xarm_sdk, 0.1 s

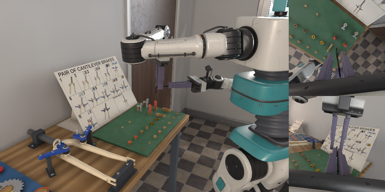R 379 269 158, 12 99 0, 99 -12 1, 4. L 384 328 160, 0 0 -100, 99 -11 0, 24. Base. Camera -550 754 513, 87 -32 -37, -34 -94 1
right.set_servo_cartesian([378.7, 269.2, 158.5, 67.0, -89.7, -163.6])
right.set_gripper_position(26)
left.set_servo_cartesian([384.3, 328.4, 160.5, 180.0, -0.1, 83.6])
left.set_gripper_position(162)
base.move(0.0, 0.0, 0.0)

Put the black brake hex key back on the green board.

right.set_servo_cartesian([378.6, 269.2, 158.6, -88.9, -79.1, -7.8])
right.set_gripper_position(0)
left.set_servo_cartesian([383.2, 319.7, 162.5, 180.0, -0.1, 83.6])
